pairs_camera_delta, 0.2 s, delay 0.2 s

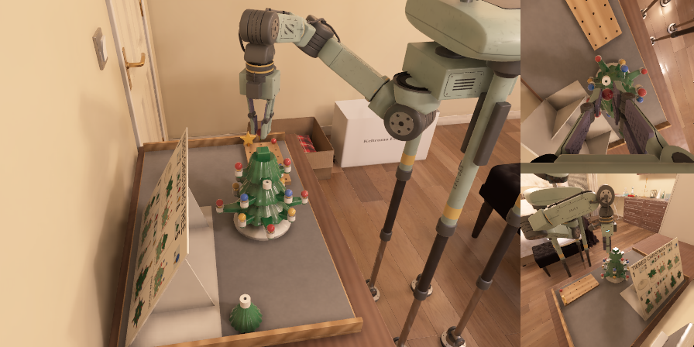R -1 -114 984, 0 81 59, 93 21 -29, 17. Base. Camera 756, 0 -81 -59

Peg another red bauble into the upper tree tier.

position x=+6 y=+7 z=-52 rotation rx=+0.1 ry=-2.4 rz=-1.6 grip=-6 | base forward=+0 left=+0 turn_left=+0.0
